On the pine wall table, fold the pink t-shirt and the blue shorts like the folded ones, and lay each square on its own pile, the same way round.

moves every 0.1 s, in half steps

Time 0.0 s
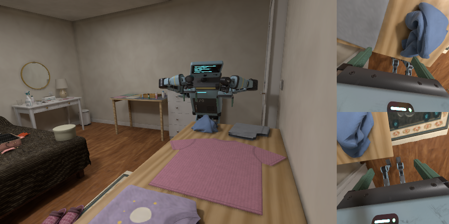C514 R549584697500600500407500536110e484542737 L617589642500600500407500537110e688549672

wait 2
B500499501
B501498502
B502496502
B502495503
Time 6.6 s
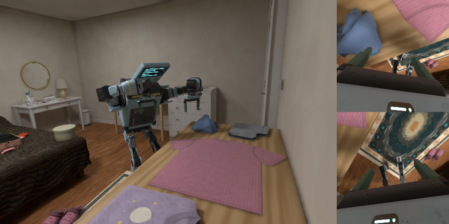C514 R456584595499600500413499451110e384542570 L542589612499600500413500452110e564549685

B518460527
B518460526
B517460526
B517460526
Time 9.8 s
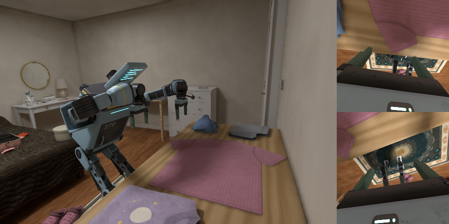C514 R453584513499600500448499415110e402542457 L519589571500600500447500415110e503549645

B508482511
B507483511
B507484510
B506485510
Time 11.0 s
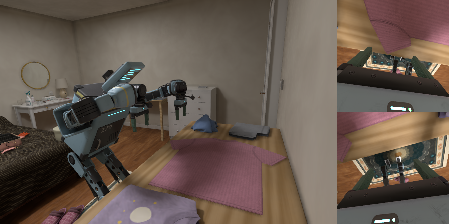C514 R456584501499600500455500411110e410542441 L518589563499600500454500411110e496549636

B502495503
B502496502
B501497502
hold
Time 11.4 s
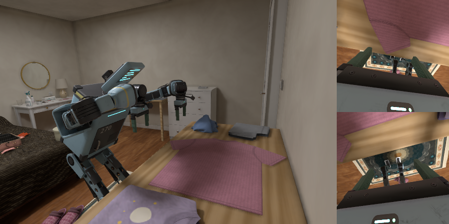C514 R457584500499600500455500410110e410542439 L518589562499600500455500411110e495549635

hold
hold
hold
hold
hold
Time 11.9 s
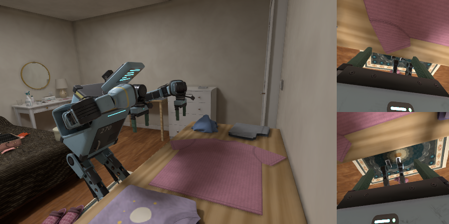C514 R457584500499600500455499410110e410542439 L517589563499600500455500411110e495549635

R505510490499500498496 L496510501499500498496
R510524477498500494491 L493520503498500494491
R513534467497500493500 L491530504497500493500
R516536464495498491494 L491532504495500491494
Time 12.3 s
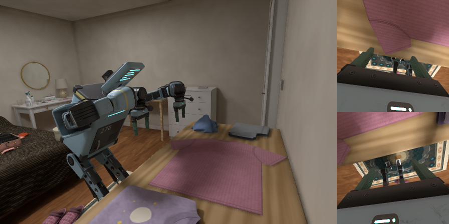C514 R458589496503600498455500411101e409545437 L516593563503600499455500411101e495551638

R518540459494498490500 L490538506495498491500
R519546454496500489493 L488542507494498490493
R521550449496500489500 L486546508495500487500
R522554445493500488492 L483548506495500487492
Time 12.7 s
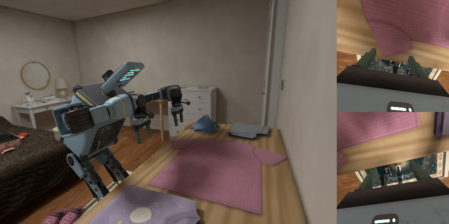C514 R463598486511599495456500410088e404551432 L513602565511599494455500411088e494555643

R523556444492498486500 L484550508493498488500
R525558443492498486492e472526478 L484552508493498488492e490514525
R525558441492500486500 L484552508493500488500e492514524
R525558441494500485493 L483552506492500486493
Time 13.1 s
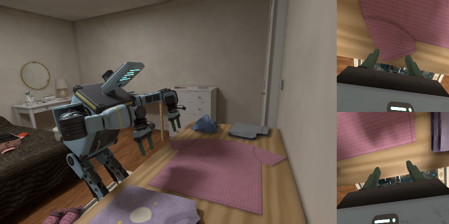C514 R468611474521597489456499410072e399557428 L510613566521597490456500410072e492559649

R525558443495498487500 L484552508494498485500
R525554443495498487494 L484548508495498487494
R522550446493500488500 L486546508494500490500
R520548452493500488494 L486544508494500490494
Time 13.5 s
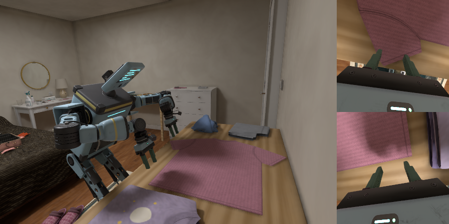C514 R473623461530594486457500410059e394565425 L507624568530594486457500410059e490565653

R518544459494500490500 L487540505496500489500
R515540462496500491497 L489534504496500491497
R515532466496500491500 L491528504495498493500
R511526472497498493500 L491524505498498494500
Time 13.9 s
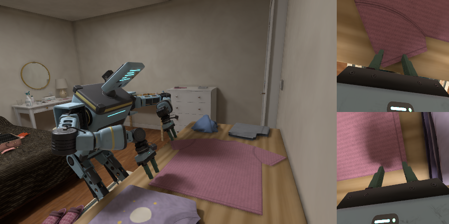C514 R477632453537591483457500410050e391570423 L504631569537591483458500409050e489569655

R505514485 L495516504499500496500
hold
R500500500
hold
hold
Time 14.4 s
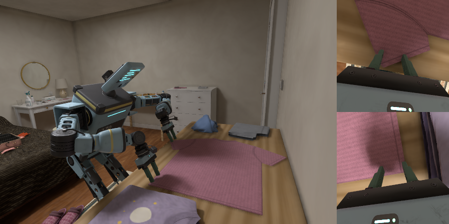C514 R478633451538591482458500409050e390571423 L504633569538591482458500409050e489571655

R502504499 L500502500
R503508501 L500506500
R503512501 L500510500
R504512499 L498512501
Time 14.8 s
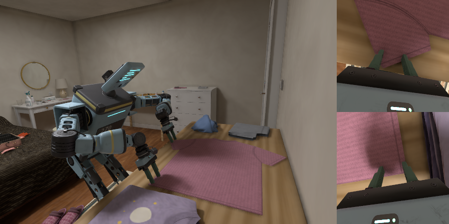C514 R478635451538591482458500409050e391571423 L504635569538591482458500409050e489571655

R504514499 L498512501
R504514499e505498502 L497512499
R503512501 L498512501
R502514499 L498510501
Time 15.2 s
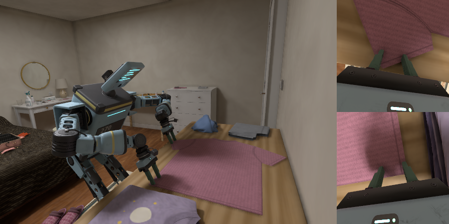C514 R479637451539590482458500409050e391571424 L503637569538591482458500409050e489572655

L500506500
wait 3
R502516499 L500506500
R502518499 L500508500
R500520500 L500510500
L500512500
R500522500
hold
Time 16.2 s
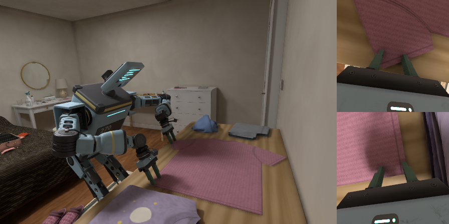C514 R479637451539590481458500409050e392572424 L503637569539590481458500409050e489573655

hold
R500514500 L500508500
R500506500501500502492 L500506500503500501492
R501504502 L500504500
R503504503503500501494 L501504502501500502492
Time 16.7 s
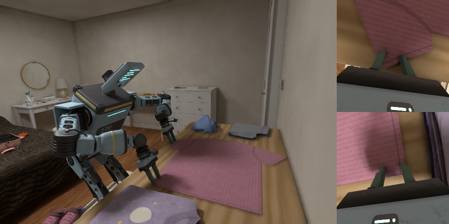C514 R479637451538590482458499409038e392571424 L503637569539590482458500409037e489573655

R504504505
R502506506500500500494 L503504501503500501495
R502506506
R502506506500500500495 L501504502500500500494
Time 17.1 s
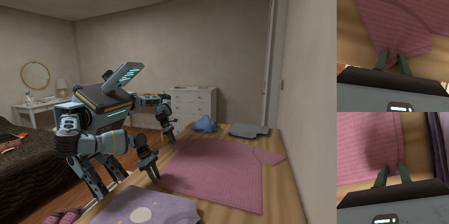C514 R480637452539590481458499409027e393572424 L503637569538591482458500409027e489572655

R502504506
R502504506503500501493 L501504502500500500494
R502506506
R502506506500500500495 L500504500503500501495
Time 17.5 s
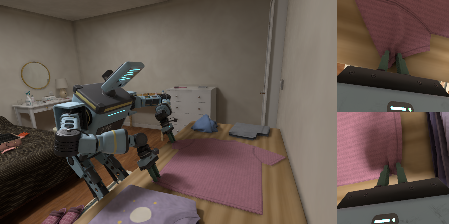C514 R480637453539590482457500409015e393572424 L503637569539590481458499409016e489573655

R502506506
R502506506501500502494 L500504500500500500494
R503506507 L501504502500500500500e500496500
R503504507502500499497 L501504502501500502497e501494497
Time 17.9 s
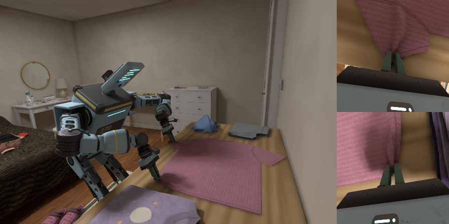C514 R481637454538590481457500410006e394572425 L503637569539590482458500409006e489572655

R502504506
R501506504
R502506506
R502506506
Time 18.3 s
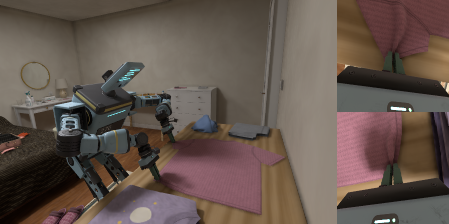C514 R481637455539590482457500410005e395572425 L503637569538591482458500409006e489572655

hold
R501506502501500502500
hold
hold
R501504502 L500502500
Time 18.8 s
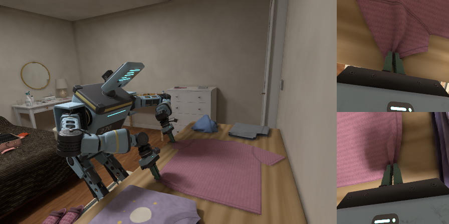C514 R481637455539590482457500410005e395572425 L503637569538591482458500409006e489572655

R503498501501500504500 L506490498503500501500
R504490500502500506495 L511476496503500503500
R507482497502498506500 L516460492502500506500
R509476496504500505500 L518454491503500507500
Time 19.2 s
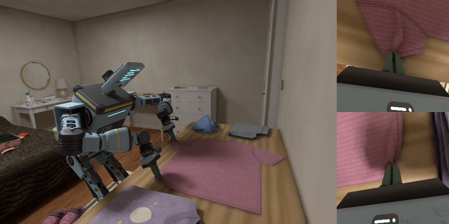C514 R482635455536592483458500409003e396571426 L505633568536592483458500409006e490569654

R511474496505500507500 L524448489503500507500
R512474493504500509500 L529446487505500509500
R514472492504500509500 L534442483505500509500e512464474
R517472494504500509500 L538442481504500511500
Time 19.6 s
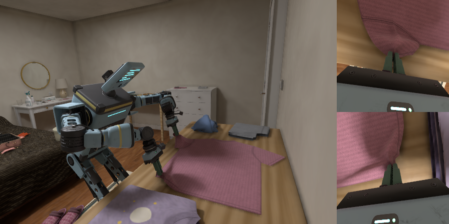C514 R485629454530594486458500409003e399568427 L511621566530594486457500410006e492563650

R520474490504500511500 L543444479504500511500
R522476490504500511500 L547448478504500511500
R524478489507500512500 L550450474506498510500
R525480488506502515500 L552452474506498510500
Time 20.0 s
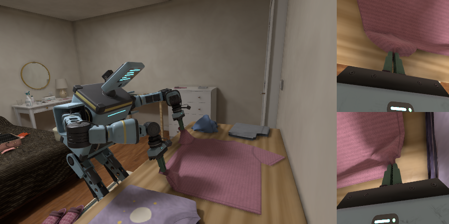C514 R489623452522597490458500409003e405565430 L521609561522597490458500409006e495558642

R527482487506502517500 L556456472507500512500
R529484487506500515500 L560460473507500512500
R528486485505500513500 L559464471504500511500e512480436
R527488486505500513500 L558468471504500509500e508480437
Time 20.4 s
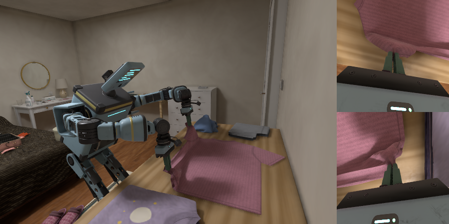C514 R495620449510599495458500409003e413564437 L533600554512599494458500409006e498554629

R525490488507500512500 L556474474505500507500
R525492488504500511500 L553478475505500507500
R522496490504500509500 L545484478503500507500
R518494491502500506500 L537486484502498506500
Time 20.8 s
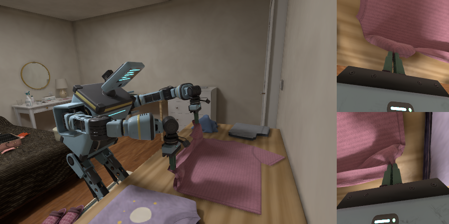C514 R500618447502600499458500409003e422564445 L544596549506600497457500410006e499552614

L522492491
hold
R500500500500500500500
hold
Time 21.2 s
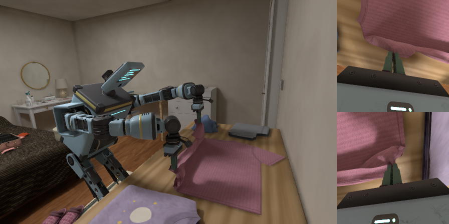C514 R502617446501600500458500409003e424564447 L547595548505600498458500409006e499552610

hold
hold
hold
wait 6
R498500501501500502500 L498500501
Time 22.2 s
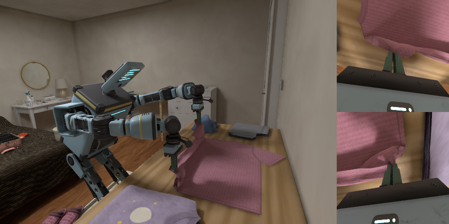C514 R502618446501600500458500409003e424564447 L547595548505600498458500409006e499552610

B501500500
R496500501 L496500501 B502500500
R494500502 L496500501 B503500500
R494500502 L494500502 B503500500
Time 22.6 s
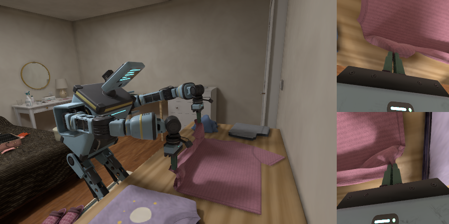C514 R501618446500600500458500409003e424564446 L547595548505600498458500409006e499552611

R493500505 L493500503 B504500500
R490500506 L491500504 B505500501
R489500504 L489500504 B506500501
R488500502 L487500505 B507500500
